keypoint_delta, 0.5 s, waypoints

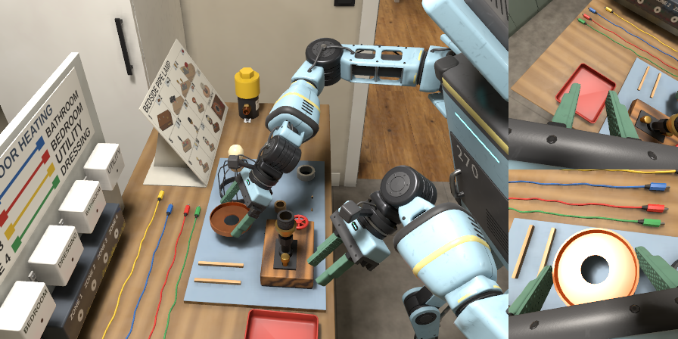R -93 850 844, -61 77 -17, -27 0 96, 107. L 88 688 543, -68 71 -18, -25 0 97, 35. Base. Camera 927, -3 64 77, 100 4 0

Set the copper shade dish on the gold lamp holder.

R574353447523501495494500459 L500500500 B500500500
